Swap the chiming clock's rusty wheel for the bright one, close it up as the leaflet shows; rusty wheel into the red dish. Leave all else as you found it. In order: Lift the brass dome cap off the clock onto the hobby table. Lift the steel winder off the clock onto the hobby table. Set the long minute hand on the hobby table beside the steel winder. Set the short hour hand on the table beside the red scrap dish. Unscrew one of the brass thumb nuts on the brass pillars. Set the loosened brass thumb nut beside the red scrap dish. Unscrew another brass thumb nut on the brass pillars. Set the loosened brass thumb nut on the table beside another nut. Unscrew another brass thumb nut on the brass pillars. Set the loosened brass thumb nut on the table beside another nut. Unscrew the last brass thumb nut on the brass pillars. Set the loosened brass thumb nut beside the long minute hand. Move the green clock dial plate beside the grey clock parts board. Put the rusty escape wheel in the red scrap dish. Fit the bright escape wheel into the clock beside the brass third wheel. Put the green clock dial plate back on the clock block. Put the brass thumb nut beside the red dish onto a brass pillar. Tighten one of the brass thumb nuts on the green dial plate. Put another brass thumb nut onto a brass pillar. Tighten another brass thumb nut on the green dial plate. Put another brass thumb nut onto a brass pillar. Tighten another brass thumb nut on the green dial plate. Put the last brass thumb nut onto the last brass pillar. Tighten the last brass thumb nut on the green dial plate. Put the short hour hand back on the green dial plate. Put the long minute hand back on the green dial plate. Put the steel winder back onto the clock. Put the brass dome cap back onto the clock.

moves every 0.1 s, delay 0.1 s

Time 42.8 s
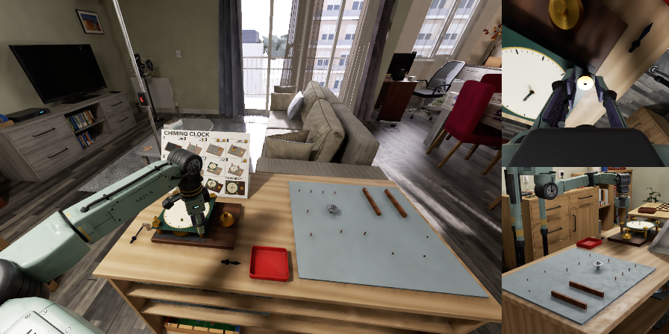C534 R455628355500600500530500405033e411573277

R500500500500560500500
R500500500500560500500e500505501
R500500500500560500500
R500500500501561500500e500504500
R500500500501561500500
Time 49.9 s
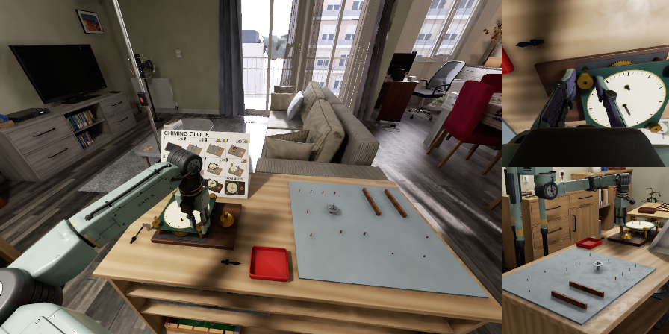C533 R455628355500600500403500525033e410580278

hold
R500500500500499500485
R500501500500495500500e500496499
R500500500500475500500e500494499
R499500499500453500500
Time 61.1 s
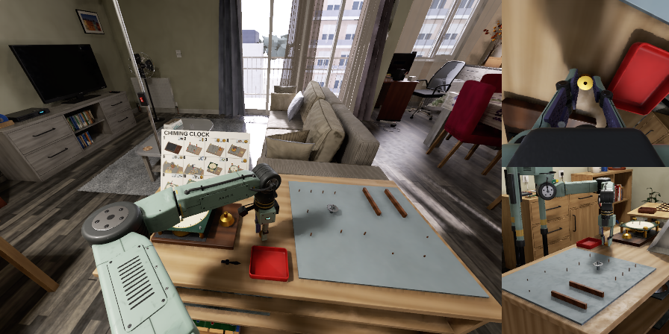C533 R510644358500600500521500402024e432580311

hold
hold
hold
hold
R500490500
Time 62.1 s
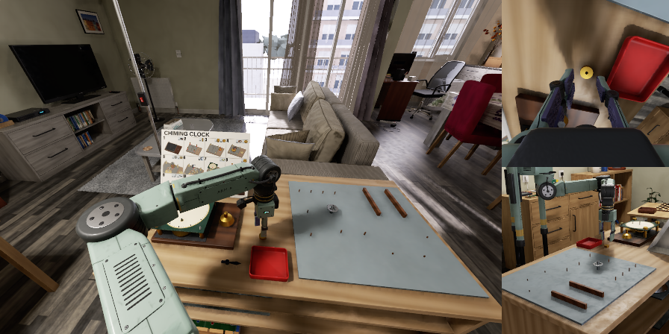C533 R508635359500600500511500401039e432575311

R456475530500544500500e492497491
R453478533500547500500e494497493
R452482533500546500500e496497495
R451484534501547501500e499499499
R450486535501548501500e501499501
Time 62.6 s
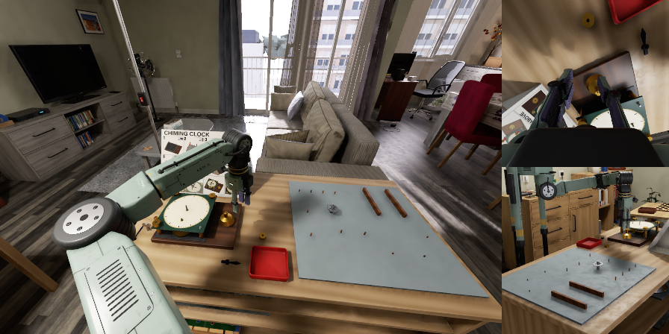C533 R487621374501600500440500420042e428572306

R451489535501547501500e504497504
R455494531501542500500e506497507
R459499528501538501500
R474507518501526501500
R487512510501514501500
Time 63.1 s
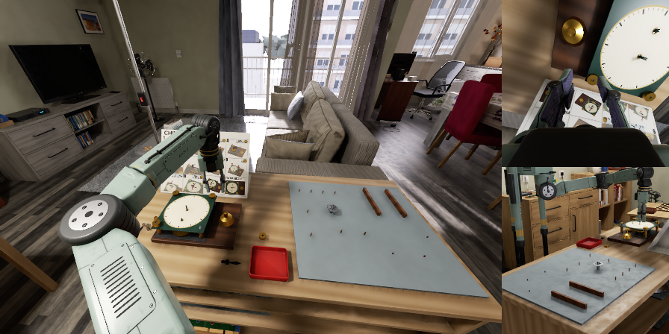C533 R463616391501600500401501487042e431572308

R496510504501506501500
hold
R501501500
hold
hold
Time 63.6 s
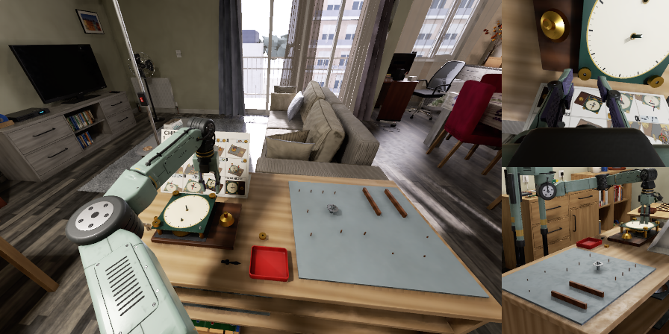C533 R459620394500600500400500500042e431574309

hold
R500509500500507500500
R501518500500512500500
R500523500500510500500
R500520500500505500500e498507498
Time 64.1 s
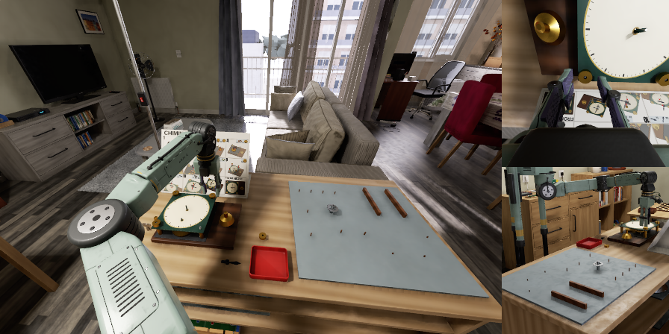C533 R460623394500600500400500508042e431576309

R500511500
R500503500
hold
R500500500500500500476
hold
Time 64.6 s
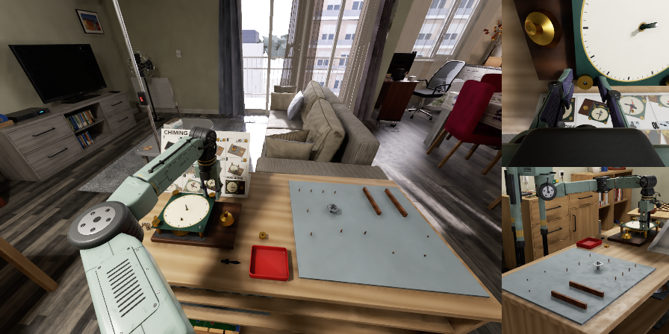C533 R460628394500600500401500513042e430577309

hold
hold
hold
hold
hold
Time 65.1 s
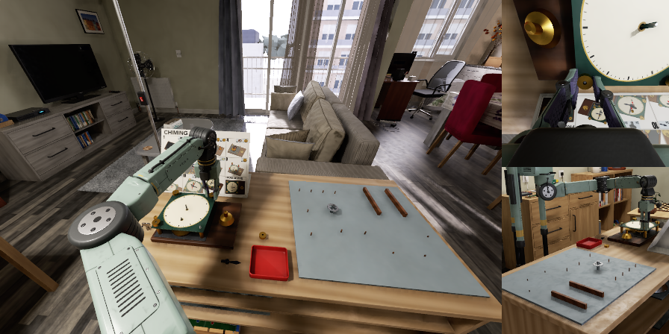C534 R460628394500600500401500513025e430577309

hold
R500500499500500500490
hold
hold
hold
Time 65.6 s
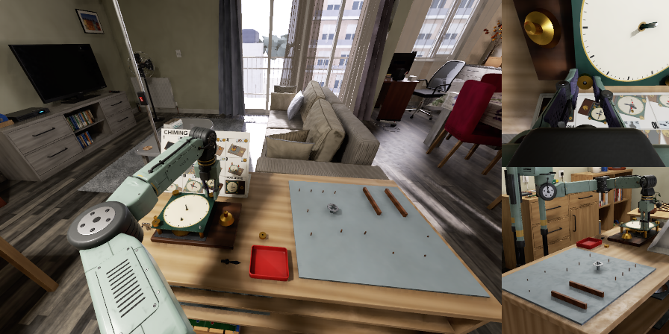C534 R459628394500600500401500513024e430577309

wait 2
R501500499499476500500
R501500499499451500500
R501500499500439500500e500499501
R501500499500439500500
R501500499500438500500e500496500
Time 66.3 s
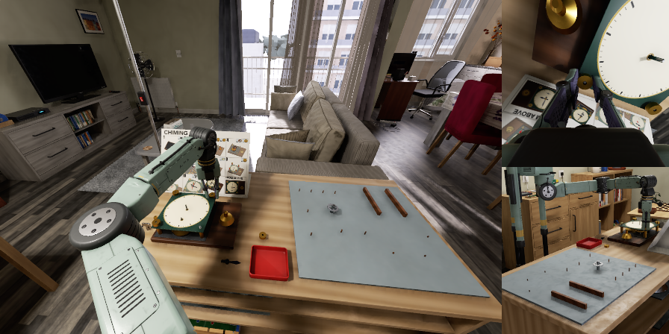C534 R459628394500600500408500460024e430578309

R501500500500438499500
R501500500500438499500
R501500500500439500500e500500500
R501500500500439500500
R501500500500439500500e500496499
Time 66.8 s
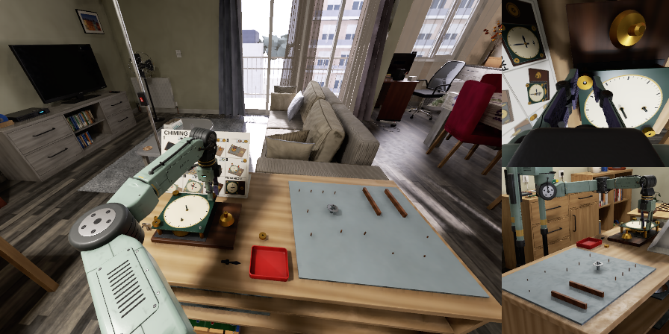C534 R460628393500600500484500401024e430578309

R501500501500439499500
R501500501500440499500
R501499501500439500500e500498499
R501499501500438500500
R500499501500440500500e500496499
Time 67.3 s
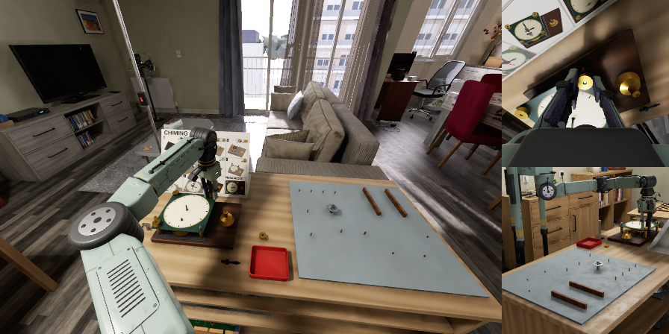C533 R460628393500600500580500440024e430577309

R500499501500440500500
R500499501500439500500
R500499501500439500500e500498499
R500499501500439500500
R500499501500439500500
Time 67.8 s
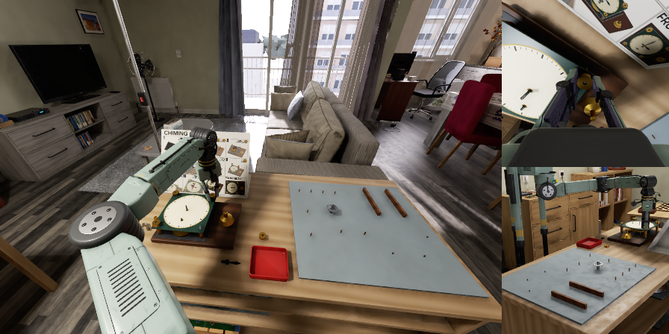C534 R460628394500600500585500552024e430577309

R500499501500440500500e500499500
R500499500500440500500
R499499500500439501500e500495499
R499499500500439501500
R499499500500440500500e500497500
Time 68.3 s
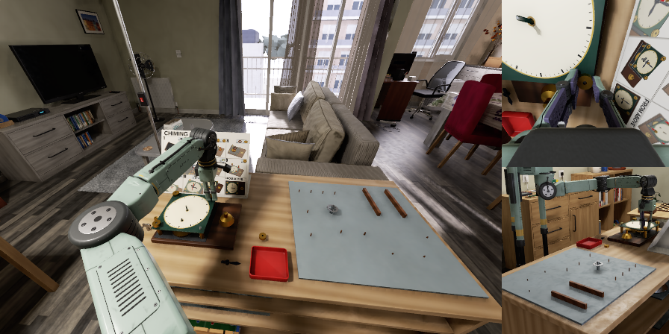C534 R460629394500600500491500600024e430576309

R500499500500443500515
R500499500500464500509
R500500500500488500500
R500501500500521500500e500499500
R500501500500546500500
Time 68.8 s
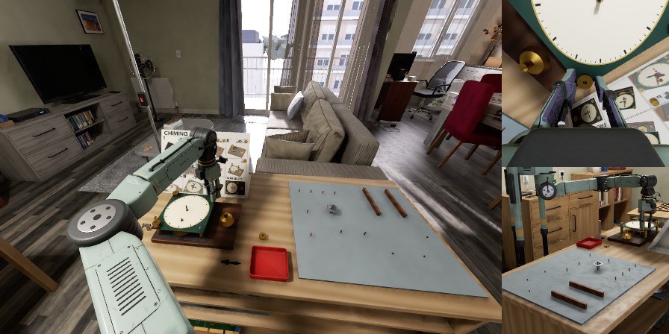C534 R460628394500600500426500568033e430576309

R500500500500559500500e500501500
R501500500500560500500
R501500500500561500500e500499499
R501500500500561500500
R500500500500562500500
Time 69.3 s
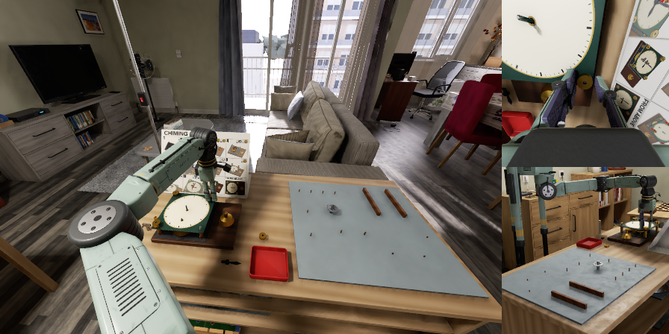C533 R460628394500600500513500599033e430576309

R500500500500561500500e500500500
R500500499500561500500
R500499499500561500500
R500500500500561500500e500500500
R500501500500561500500
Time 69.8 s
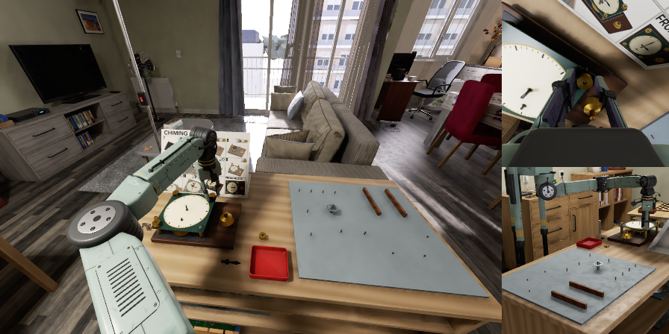C533 R460628394500600500594500534033e430577309

R500500500500561500500
R500500500500561500500e500501500
R500500500500560500500
R500500499500561500500e499499498
R500500499500560500500
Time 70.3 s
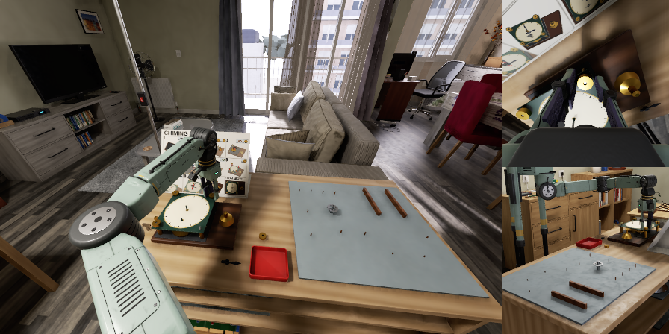C534 R460628394500600500580500440033e430578309

R499500500501561500500e499498499
R499500500501561500500
R499500500500560500500
R500500500500561500500e501500502
R500500500500562500500
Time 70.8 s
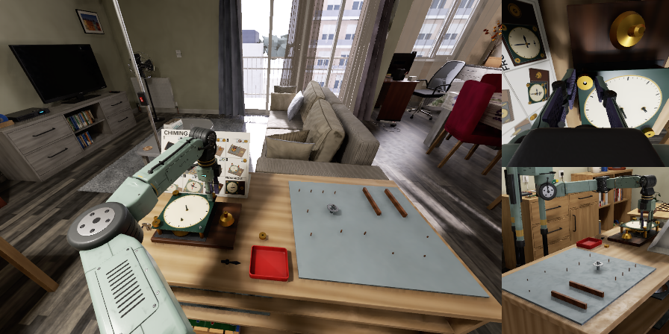C533 R460628394500600500474500404033e430578309

R500499500500561500500
R500500500500561500500e500499499
R500501501501560500500
R500500501501557500500
R500499500500536500500
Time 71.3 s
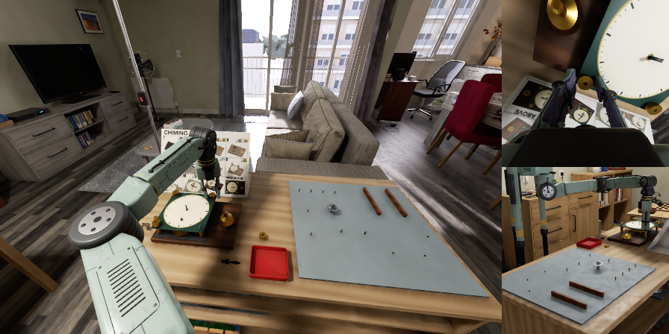C534 R460628394500600500405500470033e430578309

R500500500
R500500500500502500500
hold
R500500500500500500485
hold
R500501500500495500500e500495500
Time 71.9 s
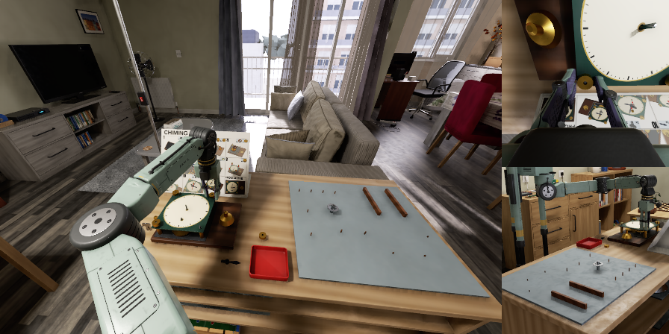C533 R460628394500600500401500513033e430578309

R500501500500475500500
R500501500500453500500
R500501500500442500500e500501501
R501501500500438500500
R501501500500439500490e500498500
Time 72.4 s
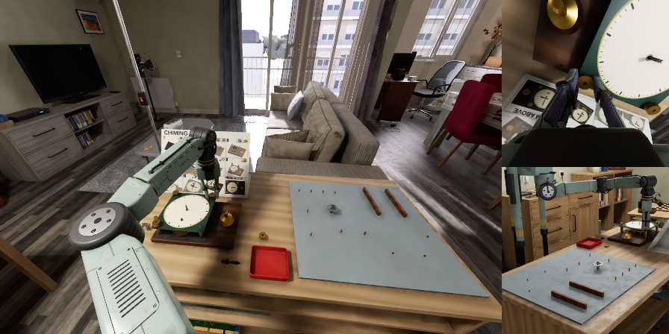C533 R459628394500600500405500469024e430578309

R501500500500440500500
R501500500500439500500e501498502
R501500500500439500500
R501500501500439500500e501498501
R501500501500439500500
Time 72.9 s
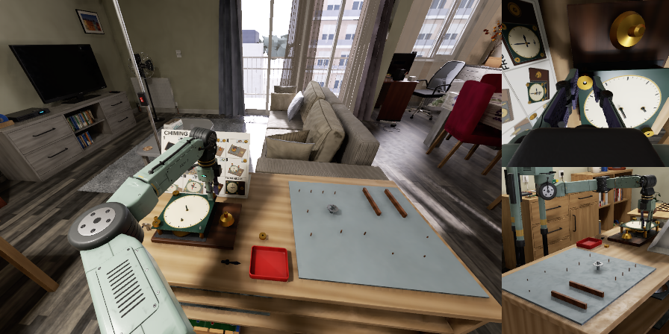C533 R460628394500600500495500400024e430578309

R501500501500440500500e501498501
R500500501500439500500
R500500501500439500500e501497501
R500500501500439500500
R500500501500439500500e500497499
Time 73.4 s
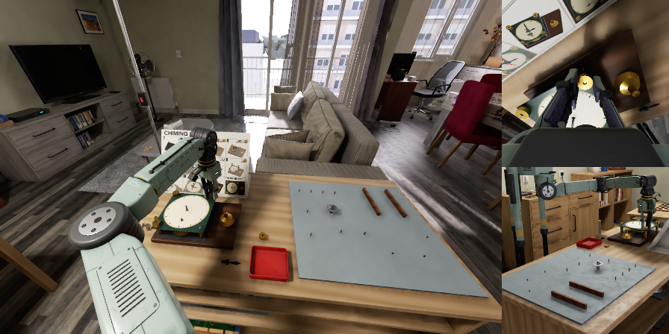C533 R460628394500600500586500450024e430577309

R500500501500440500500
R500500501500440500500
R500500501500440500500e500498499
R500500501500438500500
R500500501500440500500
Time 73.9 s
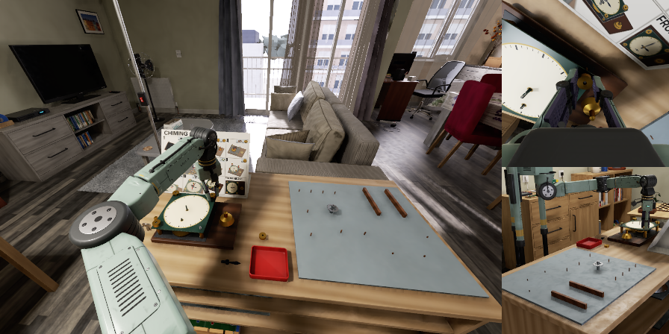C533 R460628394500600500584500554024e430577309

R500500501500440500500e500498499
R500500500500439500500
R500500500500440500500e499497498
R500500500500439500500
R500500500500439500500e499497498
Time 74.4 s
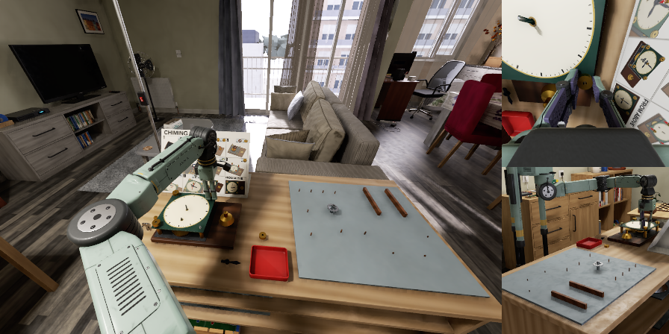C534 R460628394500600500491500600024e430576309

R500500500500443500514
R500500500500463500509
R500500500500488500500
R500500500500521500500
R500500500500546500500e500501500
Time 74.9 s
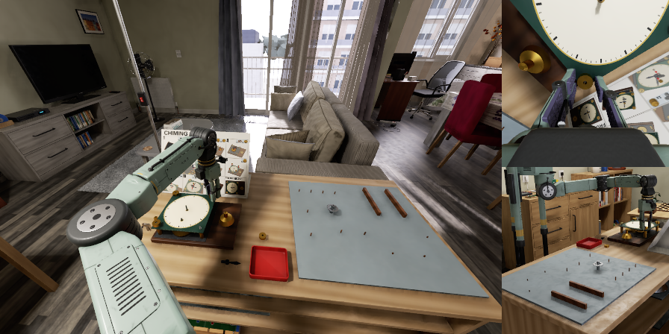C534 R460628394500600500425500566033e430576309

R500500500500558500500
R500500500500561500500e500498499
R501501500500561500500
R500500500500562500500
R500499500500561500500e500500500
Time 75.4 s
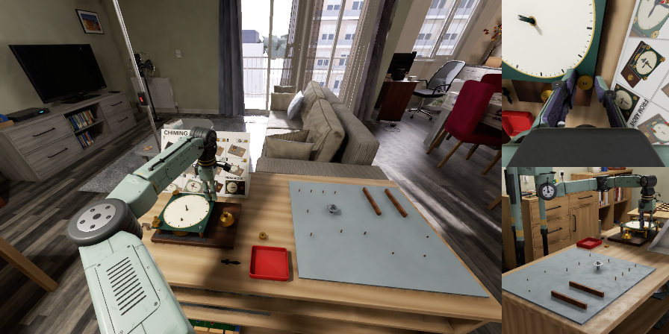C533 R460628394500600500501500600033e430576309

R500500500500562500500
R500500500500561500500e500500500
R501501500500561500500
R500500500500561500500e500500500
R500500500500561500500
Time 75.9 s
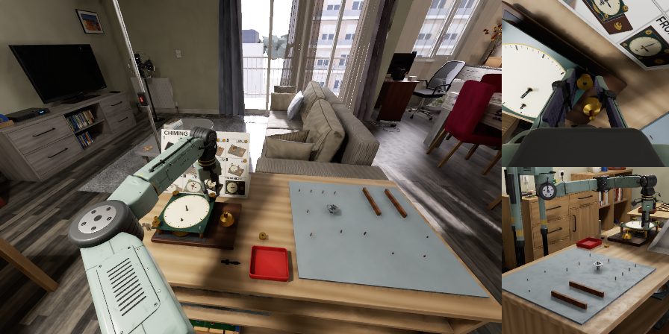C534 R460628394500600500594500535033e430577309

R500499500500561500500e500501500
R500500499500561500500
R500500499500561500500e500498500
R500501500500562500500
R499500500500561500500e500499500
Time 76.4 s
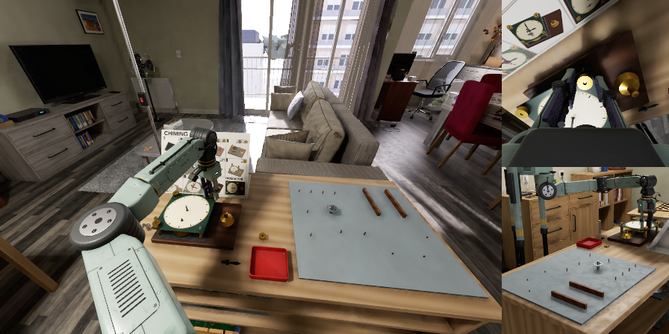C533 R460628394500600500574500433033e430578309

R500500500500561500500
R500500500500561500500e500501500
R500500500500561500500
R499500500500561500500e499500498
R500500500500562500500
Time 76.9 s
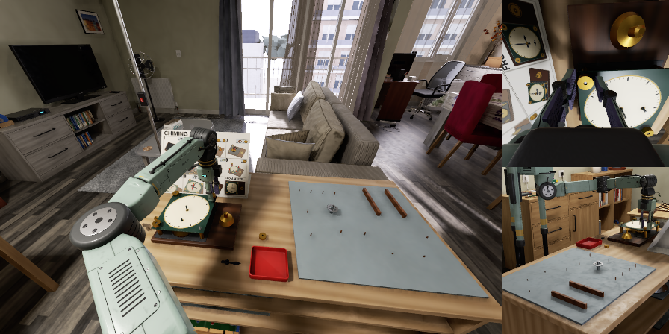C534 R460628394500600500474500403033e430578309

R500500500500562500500e500497500
R500500500500562500500
R499500500501561500500
R500500501500558500500e500500499
R500500501500536500500
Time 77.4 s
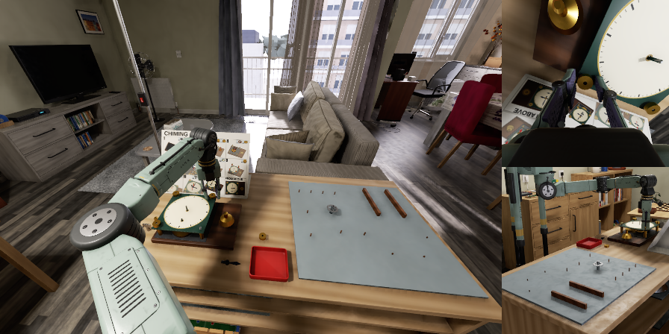C533 R460629394500600500402500480033e430579309

R500500500500514500500
hold
R500500500
R500500500500500500485
hold
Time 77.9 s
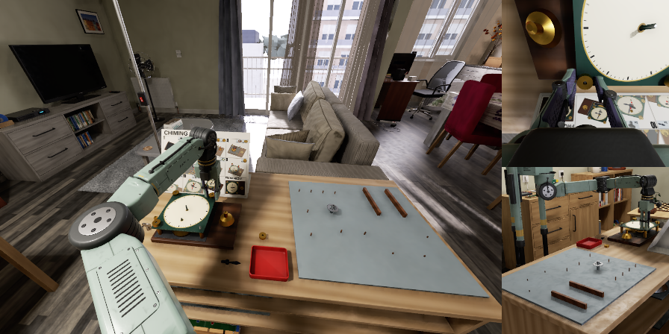C534 R460628394500600500401500512033e430578309

R500500500500495500500
R500500500500474500500
R500500500500453500500e500500500
R500500500500442500500
R501500500500439500500e500497499
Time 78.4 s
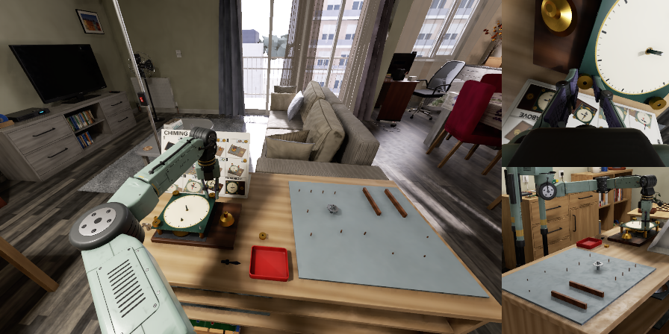C534 R459628394500600500405500468024e430578309

R501500500500439500490
R501500500500440500500
R501500500500440500500e500499500
R501500501500439500500
R501500501500440500500e501498501
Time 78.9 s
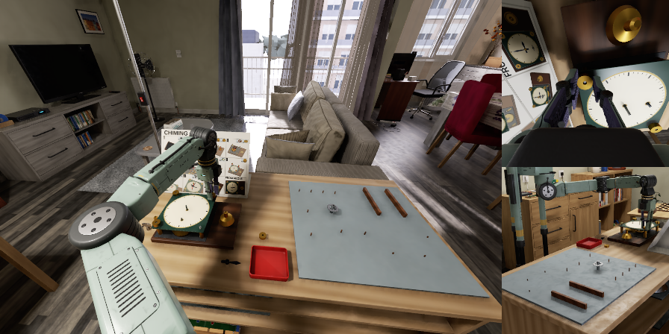C533 R460628394500600500475500403024e430578309

R501499501500439500500
R501499501500440500500e500499499
R501499501500439500500
R501499501501440500500e500497500
R500499501501440500500
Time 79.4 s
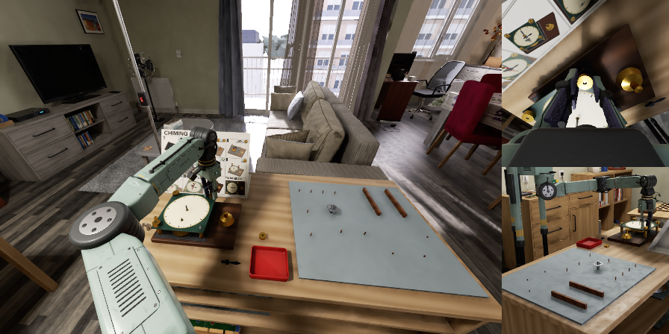C533 R460628394500600499581500441024e430578309

R500499501501438500500e500498501
R500499501500438500500
R500499501500440500500e501496501
R500499501500440500500
R500499501500439500500
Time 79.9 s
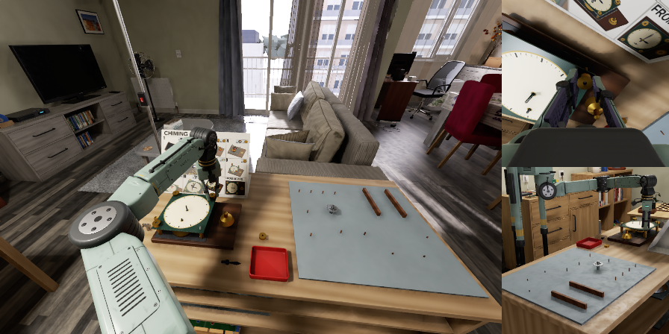C533 R460628394500600500589500545024e430577309

R500499501500440500500e500497499
R500499501500439500500
R499499501500440500500
R499499501500440500500e500498500
R500499500500440500500
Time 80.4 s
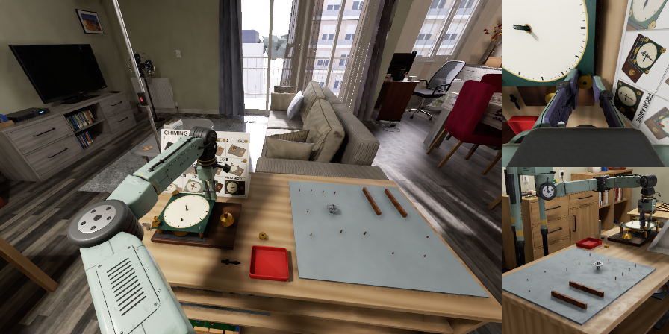C534 R460628394500600500502500600024e430576309

R500499500500439501500e500496499
R500499500500442500515
R500499500500464500509
R500499500500489500500
R500500500500521500500e500499500
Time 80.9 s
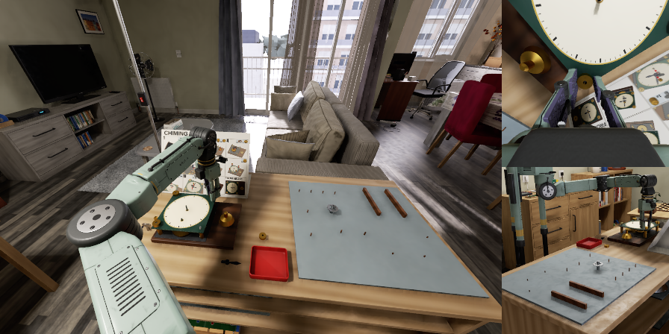C533 R460628394500600500425500566031e430576309

R500501500500546500500
R500501500500558500500e500501500
R500501500500561500500
R500500500500561500500e500499499
R501500500500560500500
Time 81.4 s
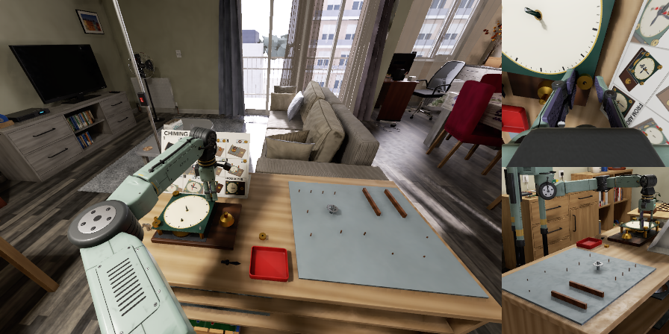C534 R460628394500600500502500600033e430577309

R500499500500560500500
R500500500500560500500e500500500
R500500500500562500500
R500500500500562500500e500500500
R501500500500561500500
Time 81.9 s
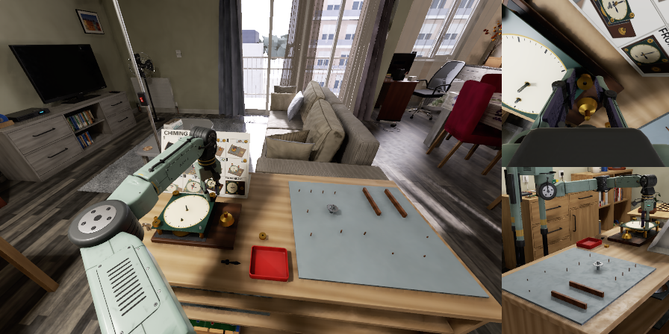C533 R460628394500600500589500545033e430577309

R500500500500561500500e500499499
R500500499500561500500
R499500499500561500500e499499498
R500500500500561500500
R500500500501561500500
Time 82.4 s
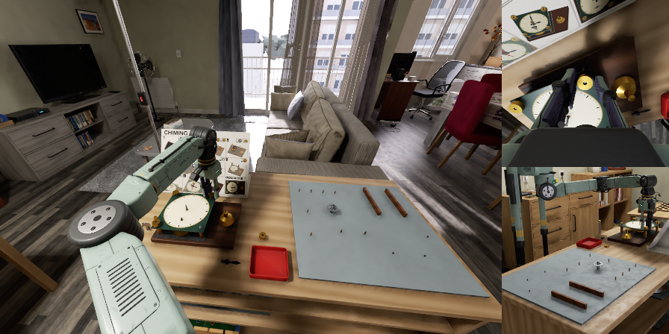C534 R460627394500600500581500441033e430577309

R500500500500561500500e500500500
R499500500500560500500
R500499500500561500500e500500500
R500501500500561500500
R500500500500560500500e500498499
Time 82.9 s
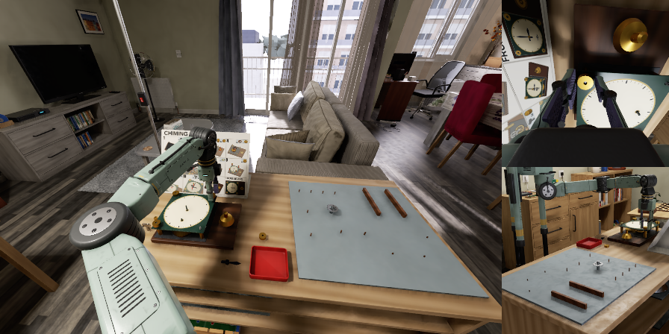C534 R460628394500600500484500401033e430578309

R500501500500561500500
R499499500501561500500
R500499500501561500500e499500500
R500500500500560500500
R500500501500557500500e501497501
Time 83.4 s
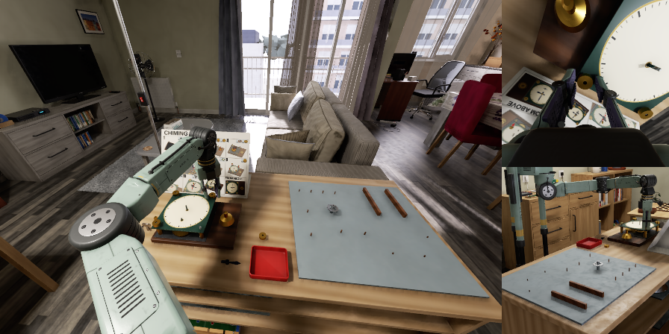C534 R460628394500600500405500469033e430579309

R500501501500536500500
R500500500500514500500
hold
hold
R500500500500499500485
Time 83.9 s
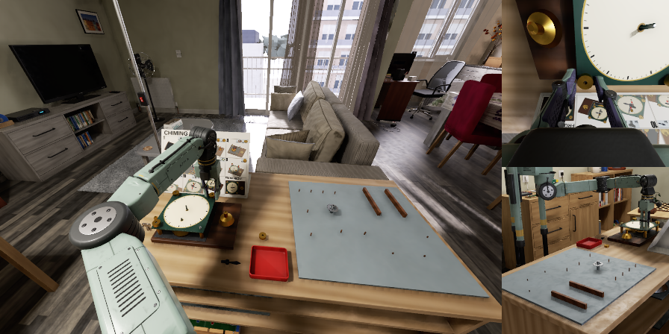C533 R460628394500600500401500512033e430578309

R500501500500495500500
R500500500500475500500
R500500500500454500500
R500500500500442500500e500498500
R500500500500439500500
